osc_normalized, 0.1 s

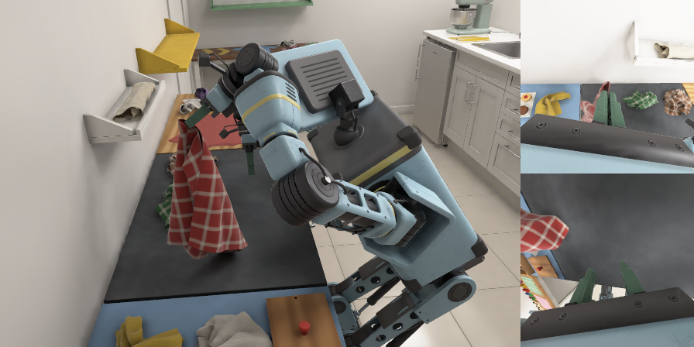R 409 -201 950, -1 44 -90, 0 -90 -44, 45. L 547 116 1257, 75 -20 -63, -25 -97 0, 2. Base. Camera 436 1058 1600, -4 -88 -46, -100 7 -4

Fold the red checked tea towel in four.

[0.012, -0.039, 0.002, -0.029, -0.005, 0.000, 0.19, 0.064, 0.031, 0.003, -0.006, -0.021, -0.049, 0.92, 0.000, 0.000, 0.000]
